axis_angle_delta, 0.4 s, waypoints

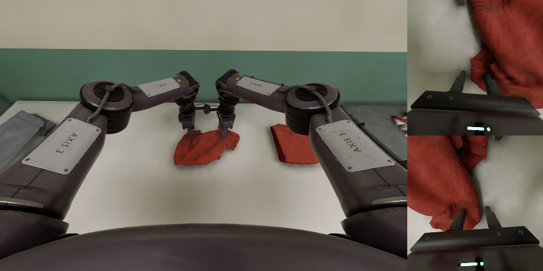R 601 -92 16, -5 5 -100, 98 19 -4, 45. L 599 60 15, -6 -8 -99, -100 6 5, 43. Base. Head 0 54. Camera 129 0 637, 58 0 -82, 0 -100 0

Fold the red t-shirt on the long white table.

right position: 0.0 0.0 -0.3; rotation: 0.09 -0.99 -0.12 0.3; gripper: 2.8
left position: 0.0 0.0 -0.3; rotation: -0.30 -0.40 -0.86 0.2; gripper: 2.8
base: 0.0 0.0 0.0
head: 0.0 -0.1
